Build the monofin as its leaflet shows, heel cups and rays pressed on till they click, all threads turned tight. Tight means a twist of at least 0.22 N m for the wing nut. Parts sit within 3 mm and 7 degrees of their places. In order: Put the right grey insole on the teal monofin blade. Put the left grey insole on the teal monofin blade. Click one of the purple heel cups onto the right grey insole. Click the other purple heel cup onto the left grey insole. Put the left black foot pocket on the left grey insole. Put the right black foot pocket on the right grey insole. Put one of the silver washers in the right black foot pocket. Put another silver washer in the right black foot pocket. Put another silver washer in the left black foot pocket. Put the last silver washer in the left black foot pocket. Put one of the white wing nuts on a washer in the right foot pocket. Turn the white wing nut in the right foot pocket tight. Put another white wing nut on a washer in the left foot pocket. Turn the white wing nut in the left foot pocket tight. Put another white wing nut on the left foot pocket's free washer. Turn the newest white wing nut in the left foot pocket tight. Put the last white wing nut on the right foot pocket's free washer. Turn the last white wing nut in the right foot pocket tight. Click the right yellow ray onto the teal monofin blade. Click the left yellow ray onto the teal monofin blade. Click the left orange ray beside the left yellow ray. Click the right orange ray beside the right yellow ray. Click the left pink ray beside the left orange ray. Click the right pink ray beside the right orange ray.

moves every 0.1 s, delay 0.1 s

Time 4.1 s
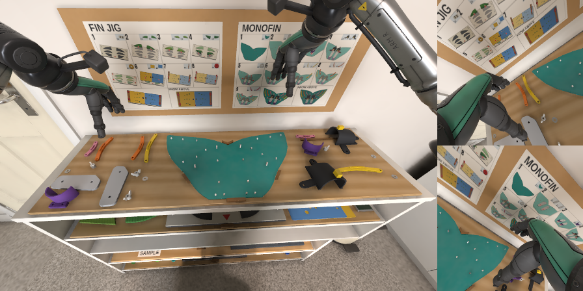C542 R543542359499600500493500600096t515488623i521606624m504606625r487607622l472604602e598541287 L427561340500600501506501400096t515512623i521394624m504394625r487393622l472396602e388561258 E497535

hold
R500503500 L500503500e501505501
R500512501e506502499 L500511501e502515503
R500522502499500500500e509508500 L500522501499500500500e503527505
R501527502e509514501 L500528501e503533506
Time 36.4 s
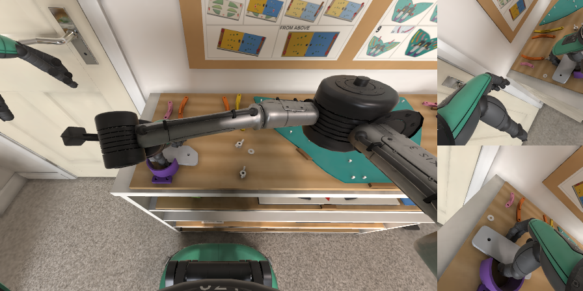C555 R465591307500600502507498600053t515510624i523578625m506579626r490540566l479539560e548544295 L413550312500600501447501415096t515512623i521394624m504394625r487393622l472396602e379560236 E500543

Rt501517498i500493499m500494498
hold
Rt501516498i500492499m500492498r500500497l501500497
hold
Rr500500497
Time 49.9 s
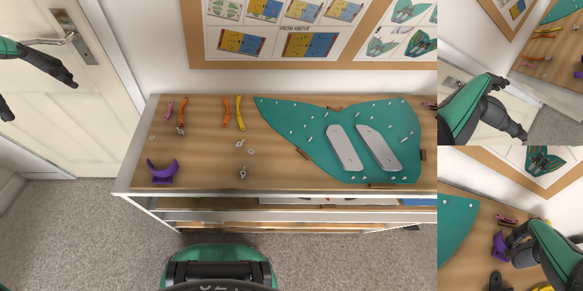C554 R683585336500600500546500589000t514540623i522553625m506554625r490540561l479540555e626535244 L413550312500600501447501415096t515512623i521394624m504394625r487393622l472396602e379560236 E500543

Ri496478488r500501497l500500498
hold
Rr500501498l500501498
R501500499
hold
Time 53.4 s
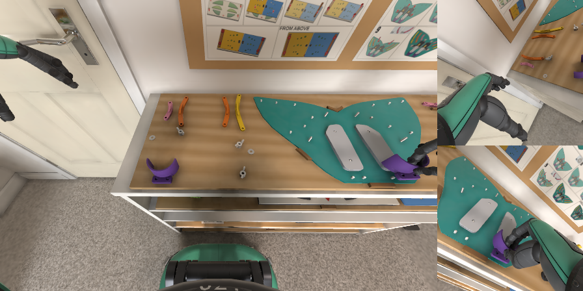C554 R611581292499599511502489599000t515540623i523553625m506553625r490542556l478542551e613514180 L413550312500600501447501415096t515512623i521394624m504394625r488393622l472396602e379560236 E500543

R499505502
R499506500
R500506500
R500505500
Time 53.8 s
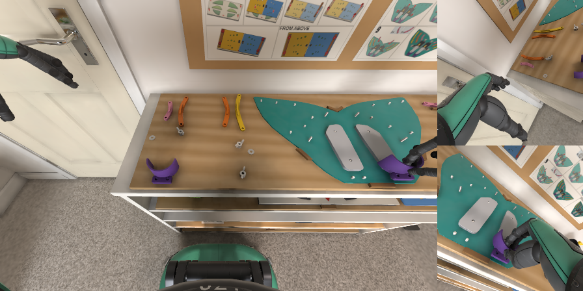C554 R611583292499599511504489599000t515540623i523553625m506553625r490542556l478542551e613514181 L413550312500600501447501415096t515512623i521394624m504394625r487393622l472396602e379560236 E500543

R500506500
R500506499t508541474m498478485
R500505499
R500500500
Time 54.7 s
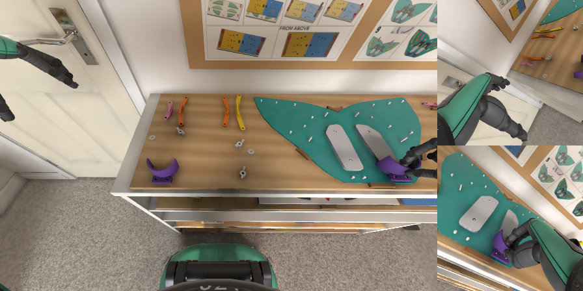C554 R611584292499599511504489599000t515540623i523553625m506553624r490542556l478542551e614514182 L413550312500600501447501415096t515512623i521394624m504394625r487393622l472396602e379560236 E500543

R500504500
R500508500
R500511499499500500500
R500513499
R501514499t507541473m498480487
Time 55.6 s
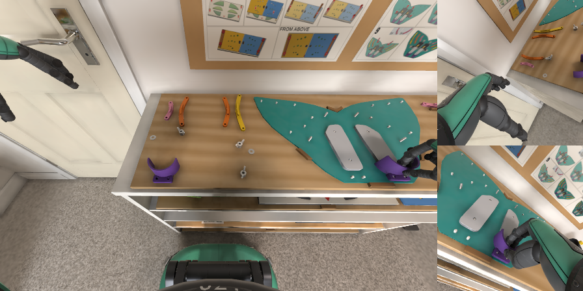C554 R611585293499599512504488599000t515540623i523553625m507553624r490542556l478542551e615514183 L413550312500600501447501415096t515512623i521394624m504394625r487393622l472396602e380560237 E500543

R501500500
R500499500
hold
hold
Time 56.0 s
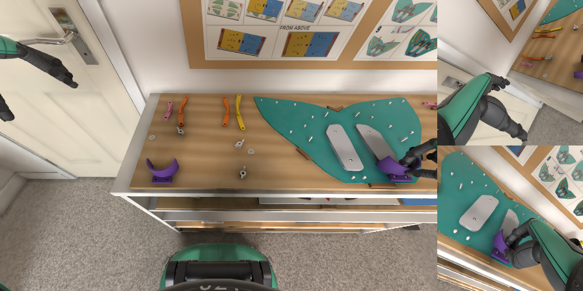C555 R611585292499599511504489599000t515540623i523553625m507553624r490542556l478542551e614513182 L413550312500600501447501415096t515512623i521394624m504394625r487393622l472396602e379560236 E500543

hold
R500500500
hold
Rt503523490i498488495m499489495
Rt499500500i500499500m500499500
Rt500499500i500501500m500501500
Rt500499500i500501500m499502500
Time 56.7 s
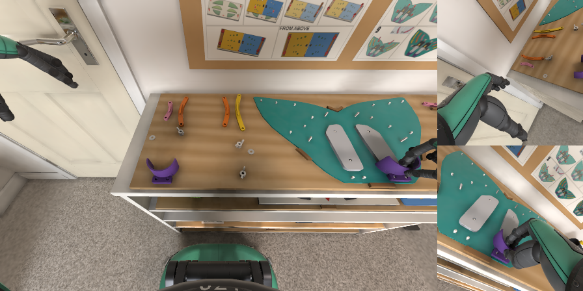C554 R611585292499599511504489599001t515538623i523555625m507554625r490542556l478542551e614513182 L413550312500600501447501415096t515512623i521394624m504394625r487393622l472396602e379560236 E500543

Rt500499499i499502499m500502499
Rt500498499i500502499m500502499
Rt500494500i500506500m500506500r500500503l500499501
Rt500495501i501506500r500499504l501498505
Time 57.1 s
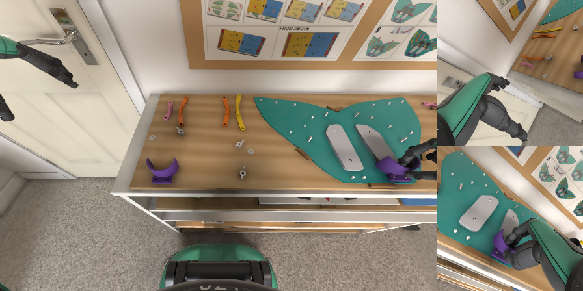C554 R611585292499599511504489599005t515536623i523557625m507557624r490542556l478542551e614513182 L413550312500600501447501415096t515512623i521394624m504394625r487393622l472396602e379560236 E500543

Ri501504501r500497504l500499504
Rt500498501m500502501r500498505l500499503
R500493500r500500504l500500502
R500482500r500500504
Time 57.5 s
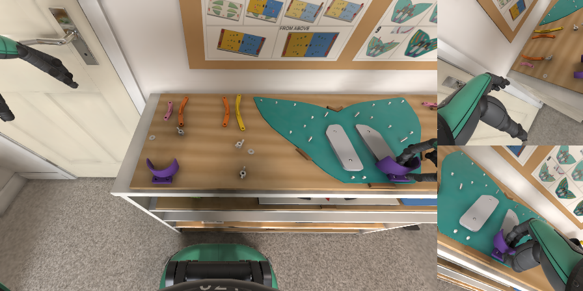C554 R611585292499599511504489599016t515531624i524562626m507562625r490540562l478540555e614513182 L413550312500600501447501415096t515512623i521394624m504394625r487393622l472396602e379560236 E500543

R494477504500499500500l501500502
R483480513500495500500r500500502
R471487523499491500500t500496500i500504500m500504500r500500502l500500502e517508522
R462493531499487500500l500500502e524512534
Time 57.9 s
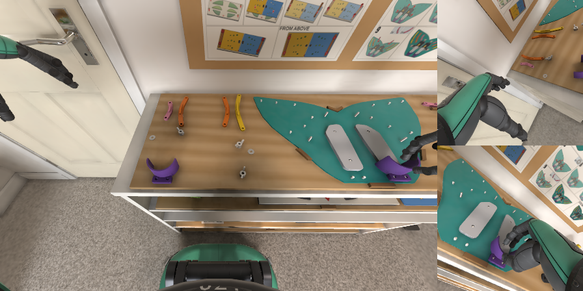C554 R606577295498599511499489599016t515531624i524562626m507563625r490540565l479540558e616514185 L413550312500600501447501415096t515512623i521394624m504394625r487393622l472396602e379560236 E500543

R456496535499485500500i500504500e526514543
R452498534499485500500
R450500531499485500500
R449500528500486500500
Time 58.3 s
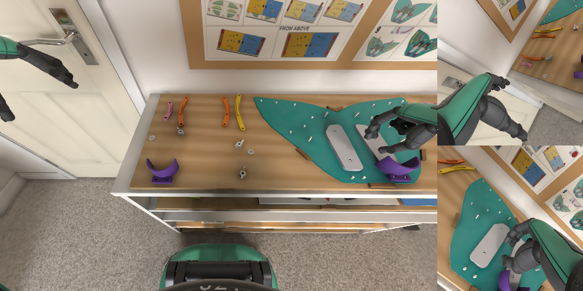C555 R588575308497600508479491597024t514527624i524566626m507566625r490540566l478540559e626520205 L413550312499600501447501415096t515512623i521394624m504394625r487393622l472396602e379560236 E500543

R448500526500488500500
R447499523500489499500
R445500519499490499500
R444500516499492500500
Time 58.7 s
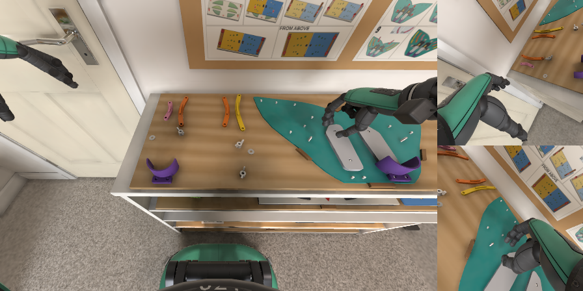C555 R566575318497600507462493592024t514527624i524566626m507567625r490540566l478540559e629529228 L413550312499600501447501415096t515512623i521394624m504394625r488393622l472396602e379560236 E500543

R443499513500494500500
R442499509500495500500e486520555
R442499504500497499500
R442500500
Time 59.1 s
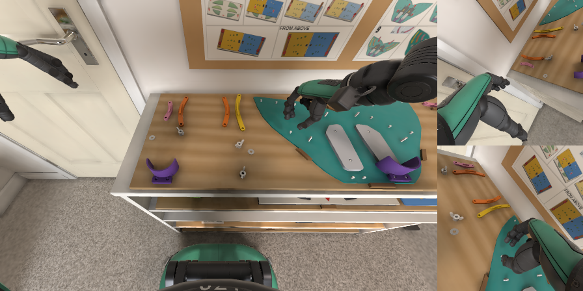C555 R543575322496600505455494589024t514527624i524566626m507567625r490540566l478540559e623537250 L413550312499600501447501415096t515512623i521394624m504394625r487393622l472396602e379560236 E500543

R442500496499501500500
R442499492499503500500
R443499488499504499500
R443499485500506499500e455508546
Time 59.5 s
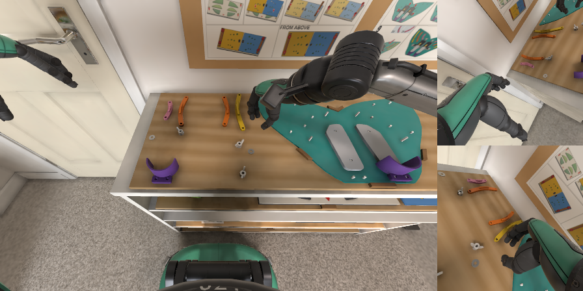C555 R519575320497600503457496590024t514527624i524566626m507567625r490540566l478540559e609544271 L413550312499600501447501415096t515512623i521394624m504394625r487393622l472396602e379560236 E500543

R445500481500508500500e451505542
R446499478500509500500e446503539
R447500475499510499500
R448499473499512499500
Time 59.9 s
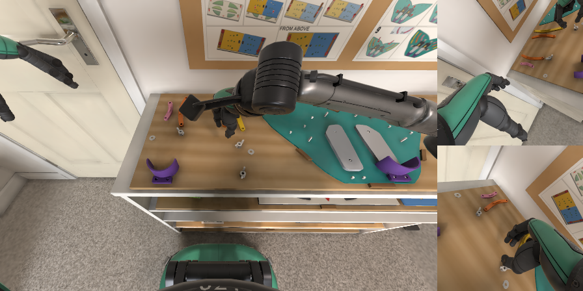C555 R497575312498600503467497594024t514527624i524566626m507567625r490540566l478540559e587546287 L413550312499600501447501415096t515512623i521394624m504394625r487393622l472396602e379560236 E500543

R449500469499513500500e432499524
R451499467499514500500e433485519
R454500467499514500500e435471514
R458502468499514500500e439465508
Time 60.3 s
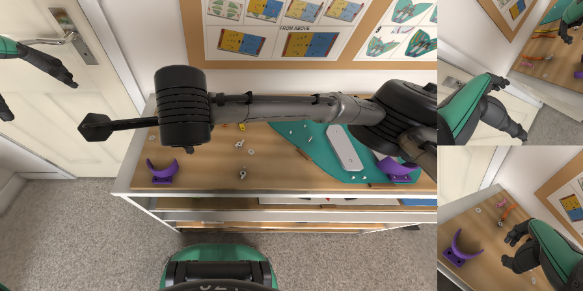C554 R477575299500600501486499599024t514527624i524566626m507567625r490540566l478540559e560541296 L413550312499600501447500415096t515512623i521394624m504394625r487393622l472396602e379560236 E500543

R465506473500511500500e449469502
R475509480500508500500e463477498
R485509488e479487498
Re492495499
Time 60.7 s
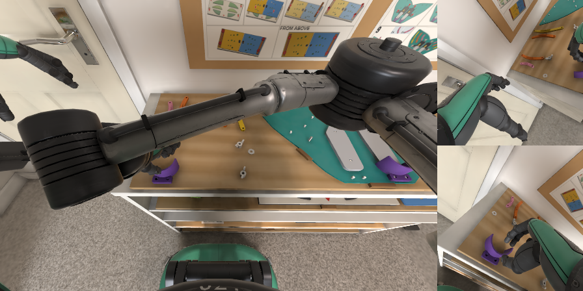C554 R465578289500600501500499600024t514527624i524566626m507567625r490540566l478540559e544531295 L413550312500600501447501415096t515512623i521394624m504394625r487393622l472396602e380560236 E500543

R499501499
hold
hold
R501504499499500501500
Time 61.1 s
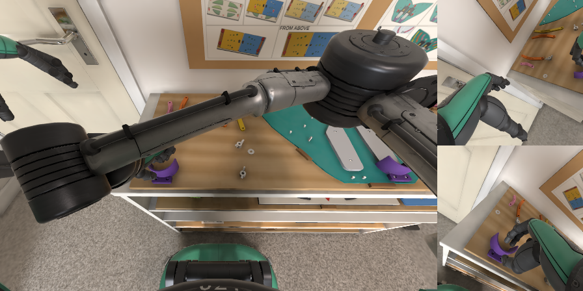C555 R464579289500600501500499600024t514527624i524566626m507567625r490540566l478540559e543531295 L413550312500600501447501415096t515512623i521394624m504394625r487393622l472396602e379560236 E500543

R501509499
R501513499
R500514499
R500511499
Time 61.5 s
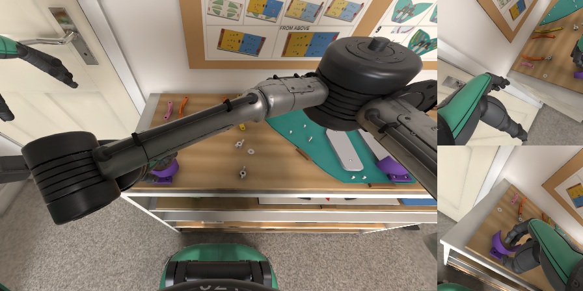C555 R464583288499600500500500600024t514527624i524566626m507567625r490540566l478540559e544533295 L413550312500600501447501415096t515512623i521394624m504394625r487393622l472396602e379560236 E500543

R500507500
hold
hold
hold
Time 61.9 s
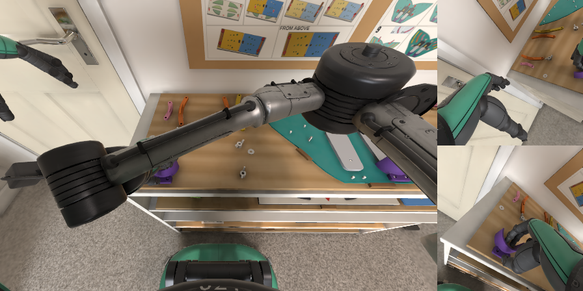C555 R464585288499600500500500600024t514527624i524566626m507567625r490540566l478540559e544534295 L413550312500600501447501415096t515512623i521394624m504394625r487393622l472396602e379560236 E500543

Rt501504501i500494500m500495500
hold
Rt500505500i500494500m500495500
Rt500506500i500494500m500495500
Rt500506500i500494500m500495500
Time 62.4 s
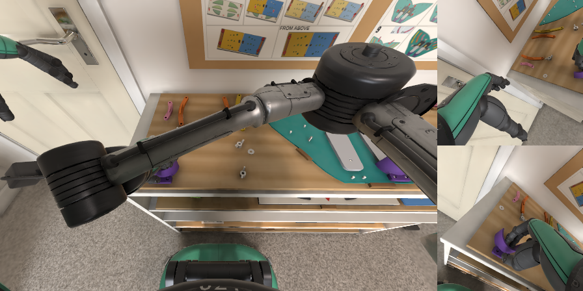C555 R464585288499600500500500600013t515532625i524560626m507561625r490540566l478540559e544534295 L413550312500600501447501415096t515512623i521394624m504394625r488393622l472396602e379560236 E500543

Rt500505500i500494500m500495500
Rt500506500i500493500m500494500
Rt500506500m500494500
Rt500501499i499497499m500499499
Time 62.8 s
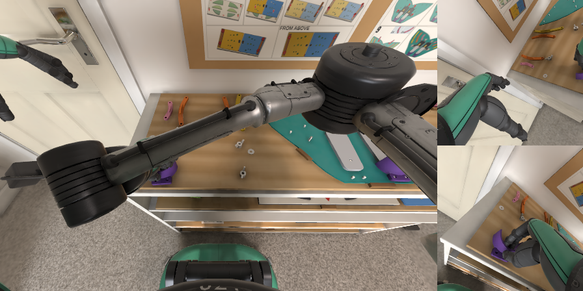C555 R464585288499600500500500600002t515537625i525554627m507555626r490540566l478540559e544534295 L413550312500600501447501415096t515512623i521394624m504394625r487393622l472396602e379560236 E500543

Rt502519492i497489495m499492495r500500498l501500499
Rt505536480i495482490m498484489r500500497l501500498
Rt508548469i494479488m497478486
Rr500500497l501500497
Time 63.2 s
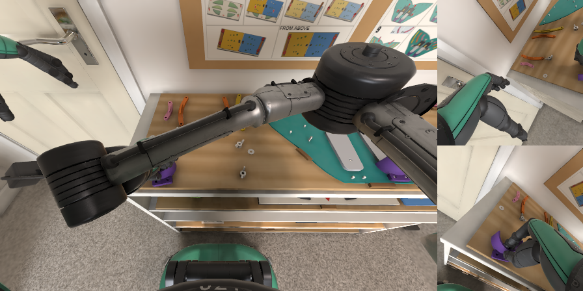C555 R464585288499600500500500600000t513539624i522551626m506554625r490540564l479540558e544534295 L413550312500600501447501415096t515512623i521394624m504394625r487393622l472396602e379560236 E500543

R501497500t509545471i495476487r500500497
R500491500m497478487l500500498
R500482500r500500497l500500498e500484500
R500474500e499468499
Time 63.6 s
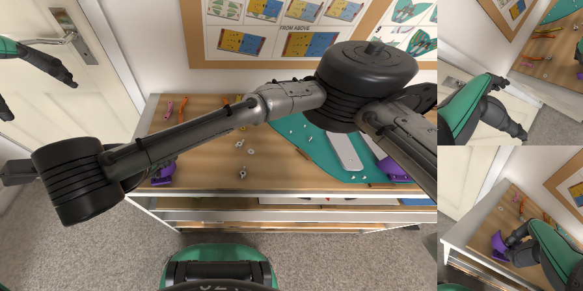C555 R464582288499600500500500600000t514540624i523552626m507555625r490540561l479540555e544532295 L413550312500600501447501415096t515512623i521394624m504394625r487393622l472396602e379560236 E500543

R500464500501500500500m497477485r500500497l500501498e500453497
R499457500503500500500e499443492
R498453501506500500500r500501498l500501498e498441487
R496453502507500500500e498443482
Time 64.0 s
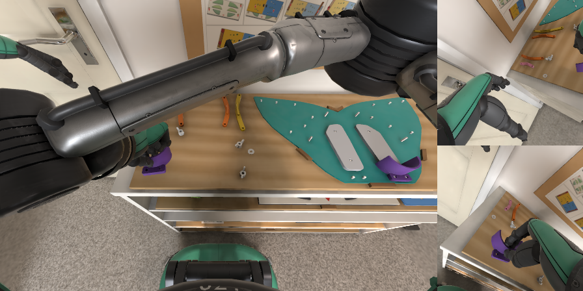C555 R463566289499600504500496600000t514540624i523552626m506555625r490540558l479541553e543510292 L413550312500600501447501415096t515512623i521394624m504394625r487393622l472396602e379560236 E500543

R494468503506500500500e495460484
R493492504504500500500t510544471r499501499l500501499
R495507504
hold
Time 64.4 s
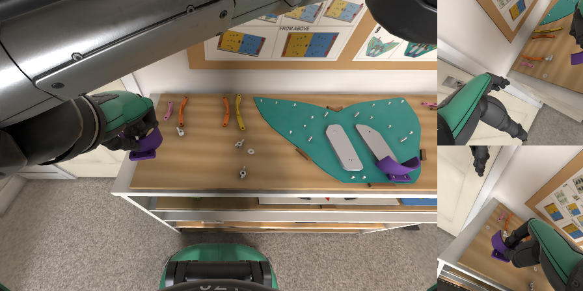C554 R461560290499599510500490599000t514540624i523552626m506555625r490541557l478542551e541501289 L413550312500600501447501415096t515512623i521394624m504394625r487393622l472396602e379560236 E500543

R500502501r500501499
hold
hold
B500498500
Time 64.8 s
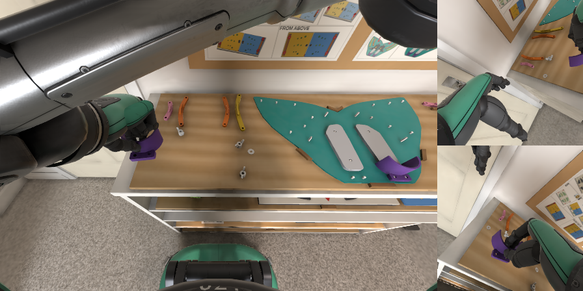C554 R461560291499599510500490599000t514540624i523552626m506555625r490542556l478542551e541501289 L413550312500600501447501415096t515512623i521394624m504394625r487393622l472396602e379560236 E500543

B500492500
B500484500
B500475500
B500466500
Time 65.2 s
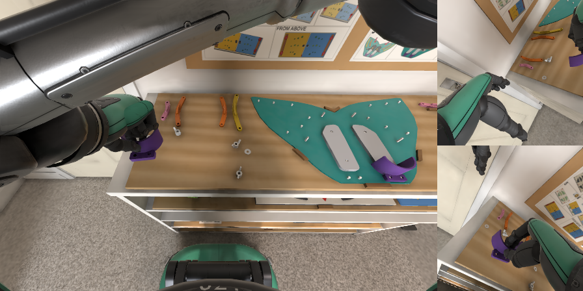C555 R461560291500599510500490599000t514540624i523552626m506555625r490542556l478542551e542501289 L413550312500600501447501415096t515512623i521394624m504394625r487393622l472396602e380560236 E500543

B501458500
B501451499
B501444499
B500438500
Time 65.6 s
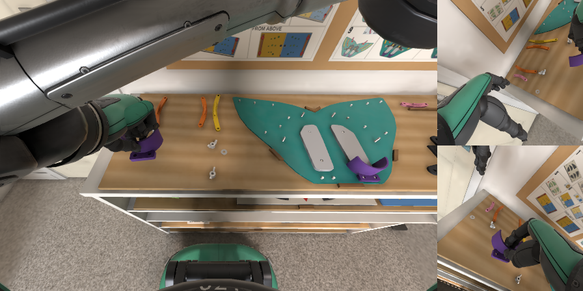C555 R461560290499599510500490599000t514540624i523552626m506555625r490542556l478542551e542501289 L413550312500600501447501415096t515512623i521394624m504394625r487393622l472396602e380560236 E500543

B501433500
B500429499
B501427499
B501425500
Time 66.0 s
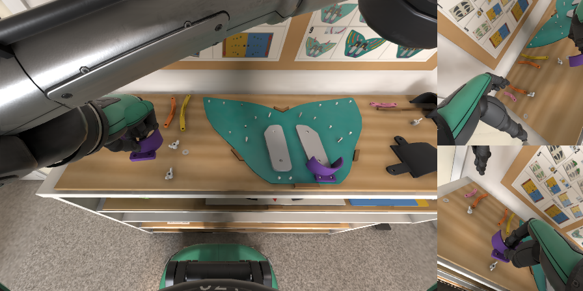C555 R461560291499599510500490599000t514540624i523552626m506555625r490542556l478542551e541501289 L413550312500600501447501415096t515512623i521394624m504394625r487393622l472396602e379560236 E500543

B501425500
B500425500
B500427499
Rt509543472i493475486r500501499 B501430499
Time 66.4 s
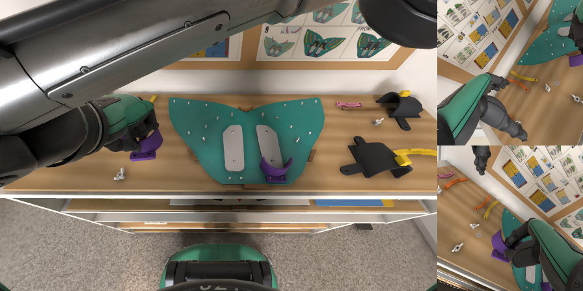C555 R461560291499599510500490599000t514540624i523552626m506555625r490542556l478542551e541501289 L413550312500600501447501415096t515512623i521394624m504394625r487393622l472396602e379560236 E500543

B501434499
B501439500
B500445500
B500452500
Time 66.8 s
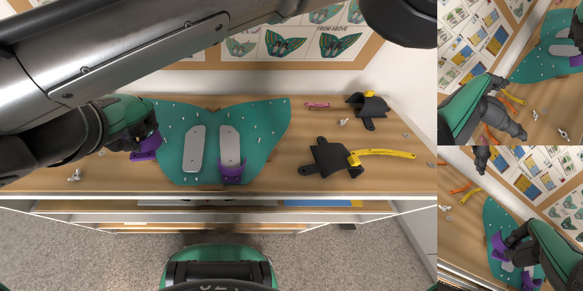C555 R461560290499599510500490599000t514540624i524552626m506555625r490543556l478542551e541501289 L413550312499600501447500415096t515512623i521394624m504394625r488393622l472396602e379560236 E500543

B500459500
B501468500
B501477499
B500485500
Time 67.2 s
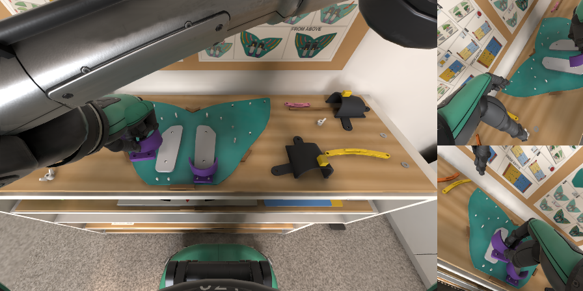C555 R461560291499599510500490599000t514540624i524552626m506555625r490543556l478542551e541501289 L413550312499600501447500415096t515512623i521394624m504394625r488393622l472396602e379560236 E500543

hold
hold
hold
R499500500
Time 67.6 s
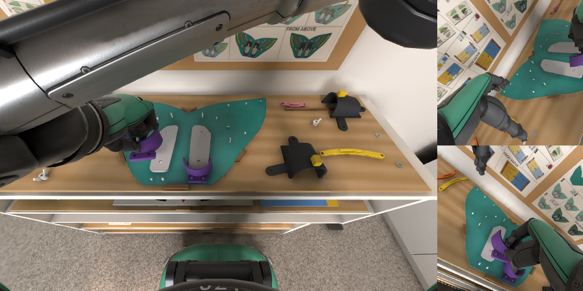C554 R461560291499599511500489599000t514540624i524552626m506555625r490543556l478542551e542501289 L413550312500600501447501415096t515512623i521394624m504394625r487393622l472396602e380560236 E500543

hold
hold
hold
hold
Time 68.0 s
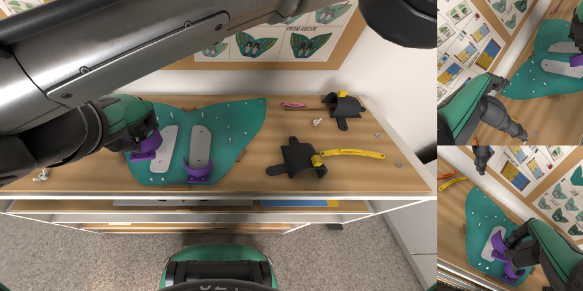C555 R461560290499599510500490599000t514540624i524552626m506555625r490543556l478542551e541501289 L413550312500600501447501415096t515512623i521394624m504394625r487393622l472396602e379560236 E500543

hold
hold
R500501499
R500510497t510543473m498476485
R500521495
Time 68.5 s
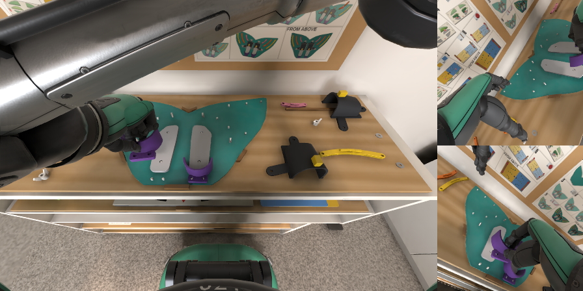C555 R461561290499599511500489599000t514540624i524552626m506555625r490543556l478542551e541502289 L413550312500600501447501415096t515512623i521394624m504394625r487393622l472396602e379560236 E500543

R500534495e493520507
R501541496e494536511
R501537497e495542511
R500527498e498535508
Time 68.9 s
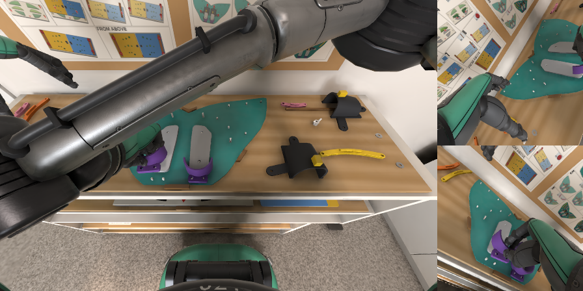C555 R461575289499599510500490599000t515539624i524552626m506554625r490543556l478542551e538514292 L413550312500600501447501415096t515512623i521394624m504394625r487393622l472396602e379560236 E500543

R500514499e500518504
Re499508501
hold
hold
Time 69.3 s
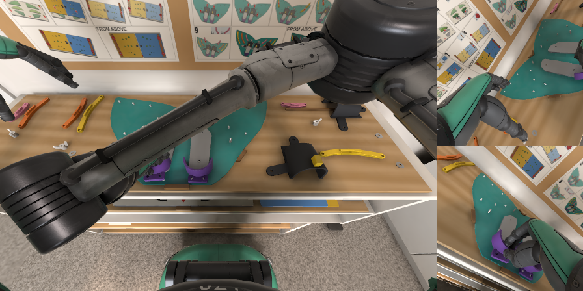C554 R461580288499599510500490599000t515539624i524552626m506554625r490543556l478542551e538519293 L413550312500600501447501415096t515512623i521394624m504394625r488393622l472396602e379560236 E500543

hold
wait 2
R500499501
hold
hold
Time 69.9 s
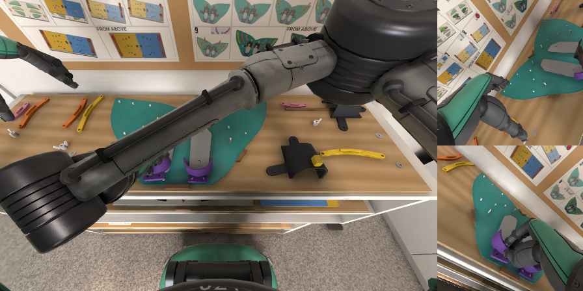C554 R461580289499599510500490599000t515539624i524552626m506554625r490543556l478542551e538519293 L413550312500600501447501415096t515512623i521394624m504394625r487393622l472396602e379560236 E500543

hold
R500501500500502500500
R501503500501505499500e494510500
R501506500501509499500e491518500
R500506500501507500500e493516500
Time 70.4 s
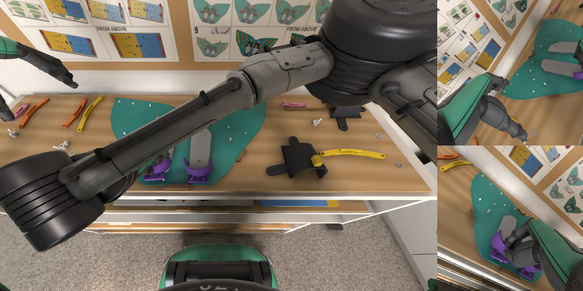C555 R461580289500599511505489599000t515539624i524552626m506554625r490543556l478542551e536523293 L413550312500600501447501415096t515512623i521394624m504394625r487393622l472396602e379560236 E500543

R500506500
R500506500500501500500
R500506500i492474485m498477485
R500506500
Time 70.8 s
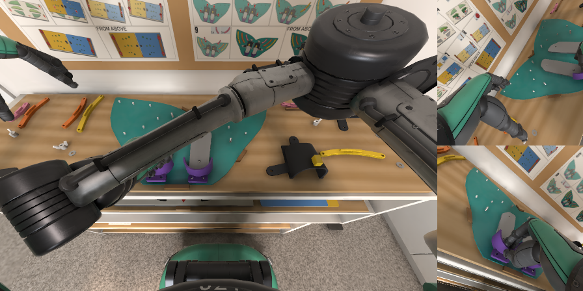C555 R461583289501599511510489599000t515539624i524552626m506554625r490543556l478542551e535525293 L413550312500600501447501415096t515512623i521394624m504394625r487393622l472396602e379560236 E500543

R500506500e499508500
R500505499e499509500
R501505499e500507500
R500500500e500498500
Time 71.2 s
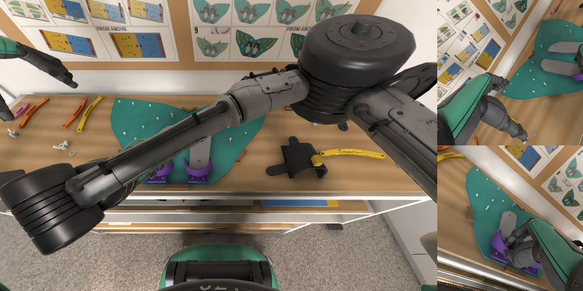C554 R461584289500599512510488599000t515540624i524552626m506554625r490543556l478542551e535528294 L413550312499600501447501415096t515512623i521394624m504394625r487393622l472396602e379560236 E500543

hold
R500500500
hold
hold
